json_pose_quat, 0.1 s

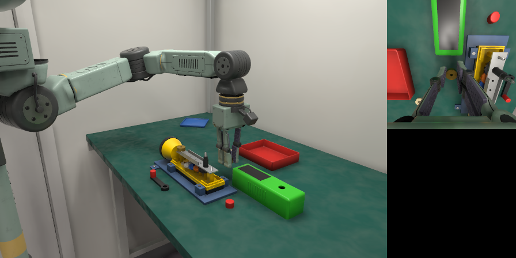R 578 -355 59, 0 0 -100, -96 30 0, 22. Base. Camera -29 -739 376, 73 61 -31, 64 -77 -2
{"arm": {"position": [0.578, -0.355, 0.059], "rotation": [0.001, 0.594, -0.805, 0.002], "gripper": 0.022}, "base": [0.000, 0.000, 0.000]}

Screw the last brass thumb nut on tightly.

{"arm": {"position": [0.552, -0.359, 0.102], "rotation": [0.001, 0.635, -0.773, 0.002], "gripper": 0.014}}
